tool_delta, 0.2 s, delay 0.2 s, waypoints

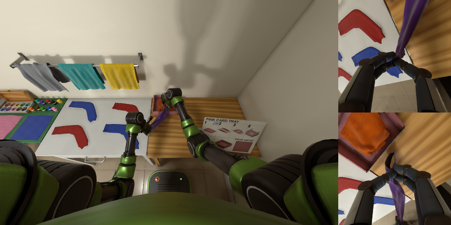R -19 767 535, 0 100 0, 75 0 -66, 0, tips 0 -5 142, 12 6 145, -12 6 144. L -180 774 351, -21 91 35, 79 37 -50, 0, tips 0 6 142, 12 -6 145, -12 -6 145. Base. Head 0 57. Camera 950, 0 84 54, 100 0 0

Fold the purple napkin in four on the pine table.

R500498500500500501500t500512494i500490496m500490495 L500494503500501501500t500488493i500512494m500512494 B500500500 E503500
